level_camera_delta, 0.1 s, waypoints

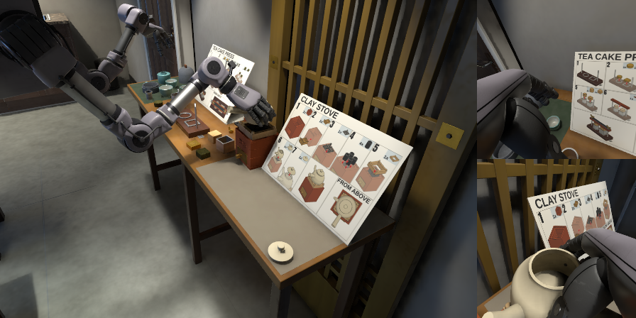R 70 452 1002, 35 87 36, 78 -6 -62, 96, tips 15 -12 123, 26 105 124, 5 102 125, -15 97 122, -38 94 107. L -336 351 1489, 39 92 3, -22 12 -97, 96, tips 15 12 123, 26 -105 124, 5 -106 125, -16 -106 122, -40 -102 103. Base. Camera 646, 0 54 84, 100 0 0

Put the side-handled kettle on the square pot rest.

R497515501500499500490t502533504i499482504m499485500r500500500l499502500 L500500500 B500500500
